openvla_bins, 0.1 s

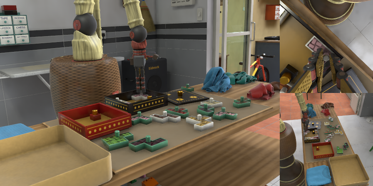R 7 -25 1455, 5 94 35, 10 -35 93, 13. Base. Camera 398, -4 -97 -24

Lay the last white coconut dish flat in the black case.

128 128 128 128 128 128 55 128 128 128
